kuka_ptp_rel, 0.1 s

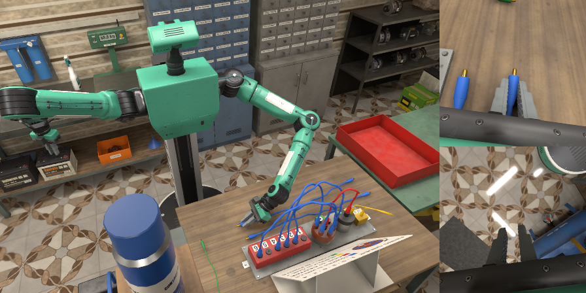R joints 136 45 78 126 75 55 40, -38 -618 239, 1 0 -100, 50 87 0, 17. L joints 58 47 -92 94 112 -41 108, 523 122 16, -6 -71 -70, -100 8 0, 15. Torso joints 703. Base. Camera 1214 -220 1128, -72 25 -65, 35 93 -3

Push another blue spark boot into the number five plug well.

R: PTP_REL {A1 0.03, A2 0.06, A3 -0.06, A4 -0.05, A5 -0.03, A6 0.05, A7 -0.02}
L: PTP_REL {A1 2.65, A2 0.15, A3 -1.04, A4 1.51, A5 -2.33, A6 -1.16, A7 3.95}
L: GRIP(0.4)
